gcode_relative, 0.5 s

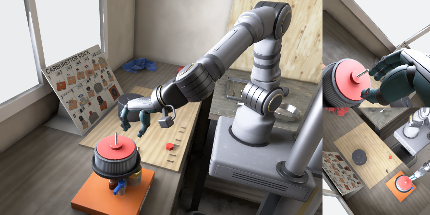R 390 320 1080, 16 -6 -98, 97 -18 17, 26, tips 13 20 105, 20 58 106, 6 59 105. Base. Camera 209 779 1430, 21 -84 -49, -95 -29 9

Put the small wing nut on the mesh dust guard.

G91 G1 X27.2 Y-79.6 Z-76.4 A1.4 B3.6 C-4.1 S27.4
